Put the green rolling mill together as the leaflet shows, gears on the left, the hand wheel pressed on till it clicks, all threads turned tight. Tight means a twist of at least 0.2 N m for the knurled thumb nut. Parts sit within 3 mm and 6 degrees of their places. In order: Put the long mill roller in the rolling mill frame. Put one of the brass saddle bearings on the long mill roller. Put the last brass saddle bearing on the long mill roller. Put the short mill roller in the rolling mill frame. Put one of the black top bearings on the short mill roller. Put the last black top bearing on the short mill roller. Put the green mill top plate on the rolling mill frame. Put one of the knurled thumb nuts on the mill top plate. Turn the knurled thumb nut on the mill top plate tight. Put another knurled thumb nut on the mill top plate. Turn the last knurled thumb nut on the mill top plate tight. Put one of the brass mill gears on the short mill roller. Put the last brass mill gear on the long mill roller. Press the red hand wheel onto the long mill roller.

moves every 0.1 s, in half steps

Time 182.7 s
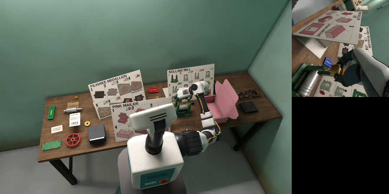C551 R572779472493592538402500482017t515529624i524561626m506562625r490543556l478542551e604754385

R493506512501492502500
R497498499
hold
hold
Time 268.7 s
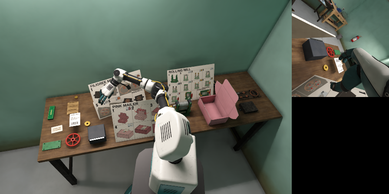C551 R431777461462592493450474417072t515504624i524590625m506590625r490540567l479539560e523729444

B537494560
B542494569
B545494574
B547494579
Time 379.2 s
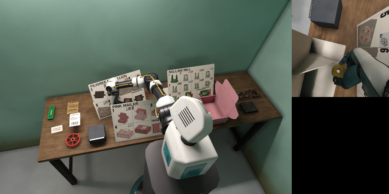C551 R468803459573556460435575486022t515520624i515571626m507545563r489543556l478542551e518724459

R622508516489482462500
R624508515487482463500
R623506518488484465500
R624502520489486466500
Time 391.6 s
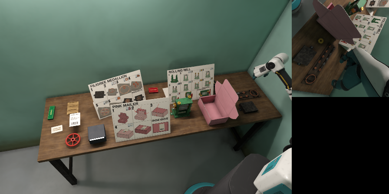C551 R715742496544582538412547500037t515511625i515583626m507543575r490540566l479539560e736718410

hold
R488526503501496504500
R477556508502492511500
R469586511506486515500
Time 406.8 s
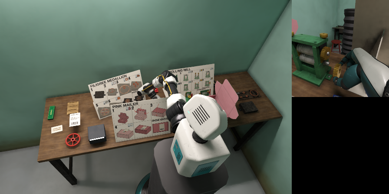C551 R554812473566575490523468408023t514520624i514571625m507545563r490543556l478541551e543722463

R559498477496504491500
R533496485498502494500
hold
hold
hold
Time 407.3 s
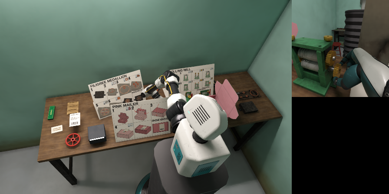C551 R560812471568572488520466408023t514520624i514571625m507545563r490543556l478541551e546722464

hold
hold
R498494497
R495494496
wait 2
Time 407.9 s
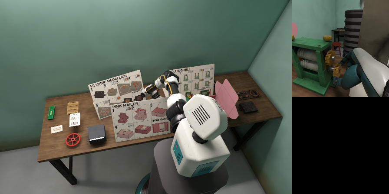C551 R560812471568572488520466408023t514520624i514571625m507545563r490543556l478541551e546722464

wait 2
R501494494501504502500
R502494492499508503500
R506494494
R508494497
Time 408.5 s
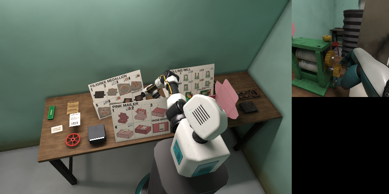C551 R560812471567573486518466408023t514520624i514571625m507545563r490543556l478541551e546721464

R509494499
R508494497
R508494497
R511494498
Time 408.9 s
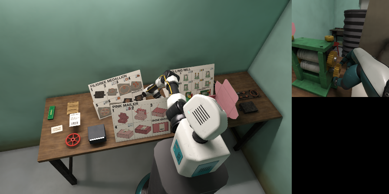C551 R562812471567573485517466408023t514520624i514570625m507545563r490543556l478541551e546721464

R512494499
R514494500
R513494498
R512494499
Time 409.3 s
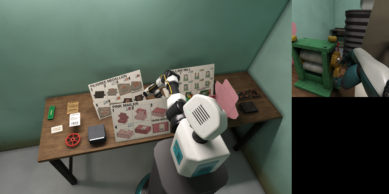C551 R564812472567573486517466408023t514520624i514570625m507545563r490543556l478541551e547720464

Rt503516497
R503494498
hold
R499494496
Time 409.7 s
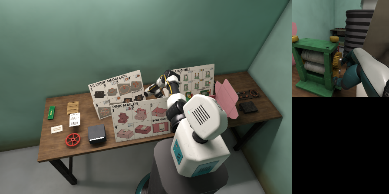C551 R565812472567573486517466408023t515519624i514570625m507545563r490543556l478541551e547720464

hold
hold
Rt500508499i501493499
R497494495t499500500i500500501
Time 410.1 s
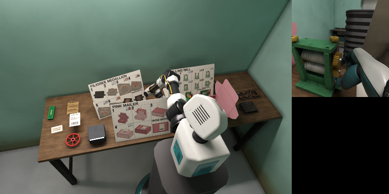C551 R565812472567573486517466408024t515519624i514570625m507545563r490543556l478541551e547720464

Rt500498500i500502500
R492494496t500496500i500504500
R466488492503500501500t500493500i500510499m500499503r500499502l500500502
R432480493506502498500t500493500m500499507r501497503l500499504
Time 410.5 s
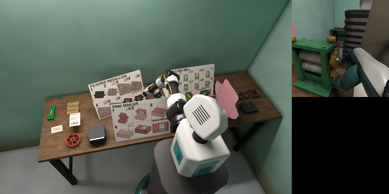C551 R562811471567573486517467407033t515513624i514578625m507545564r490542557l478541552e546720464

R402478506515506497500t500498500i501505500m500498507r500499505l500499503
R388480520525510495500m499499507r500499503l501498505
R383478526531514496500m499500505r500500502
R383476519533518495500r500501504l501499504
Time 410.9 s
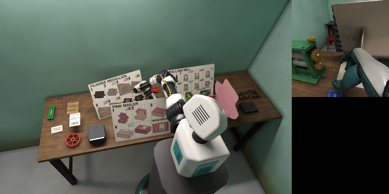C551 R540808475568573493510481402034t515513624i515580626m506543573r490541561l478539557e540721463

R381472506531522496500r500501504
R379472493529524497500
R383470480526526499500r500500502
R384470472524530500500r500499501
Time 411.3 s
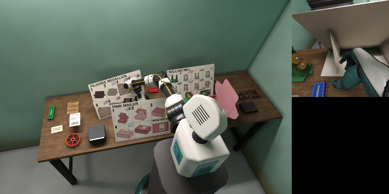C551 R517803474569572495493500400034t515513624i515580626m506544574r490542565l479539559e534723462

R384470465521534503500
R387472461518536505500
R390474459515536504500r500499501
R393474459513538505500
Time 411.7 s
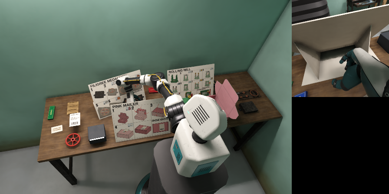C551 R495799467565575488470511405034t515513624i515580626m506544574r490540566l479539559e529724461

R397476459513540505500
R404478461511540505500
R408480463509540506500
R410482467508542504500
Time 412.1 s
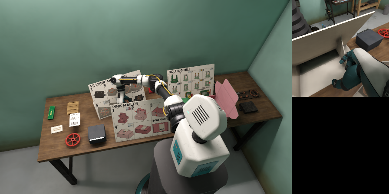C551 R476795460558578477446516417034t515513624i515580626m506544574r490540566l479539559e525726459

R414484469508542504500
R413484467508542504500
R412486466508540504500
R411484461508540502500
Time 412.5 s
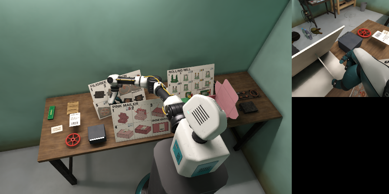C551 R458793454549580466425518436034t515513624i515580626m506544574r490540566l479539559e522728457

R409484455508540502500
R408482446508540502500
R407482437509540503500
R407482430509540503500
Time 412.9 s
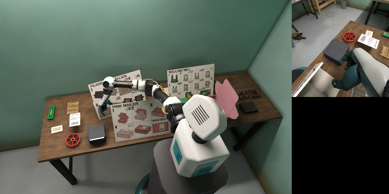C551 R440790443539583459411521459034t515513624i515580626m506544574r490540566l479539559e519733454

R409482426509542506500
R414484426507542510500
R421488430505540511500
R430490436503540512500
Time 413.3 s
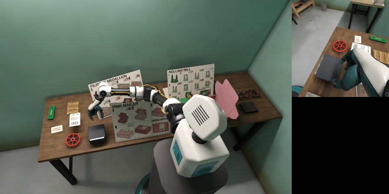C551 R422788429522586454403517485034t515513624i515580626m506544574r490540566l479539559e516741449

R437494446502540513500
R443500452500540514500
R448506458498538516500
R451510463500538517500
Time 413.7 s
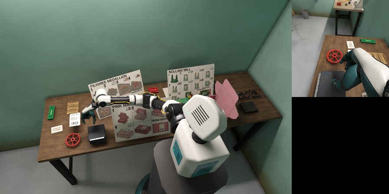C551 R410788421502587450401508511034t515513624i515580626m506544574r490540566l479539559e515750441

R457514469498538518500
R462518468498538518500
R467524469497538517500
R473524470497536517500
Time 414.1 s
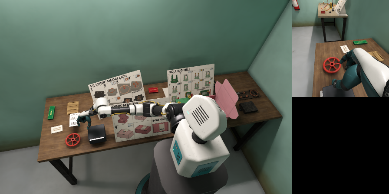C551 R402792415479585451406498535034t515513624i515580626m506544574r490540566l479539559e516761431

R479524473498532516500
R486520476500526514500
R493512483500514510500
hold
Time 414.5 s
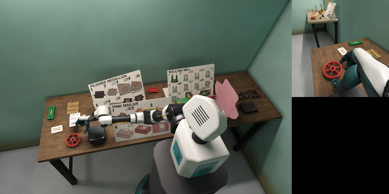C551 R398796411466582454413491548034t515513624i515580626m506544574r490540566l479539559e517768421

hold
hold
hold
hold
R504498499
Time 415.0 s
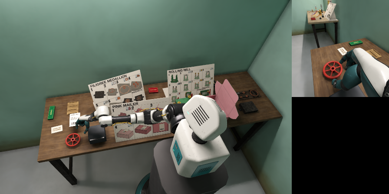C551 R399796411466582454413491548034t515513624i515580626m506544574r490540566l479539559e517768421

hold
hold
hold
hold
B506503499
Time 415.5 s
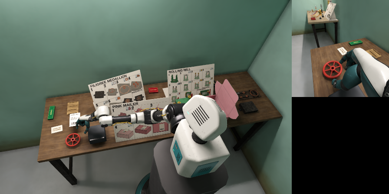C551 R399796412466582454413491548034t515513624i515580626m506544574r490540566l479539559e518768421

B517508498
B528512497
B536515496
B540518496
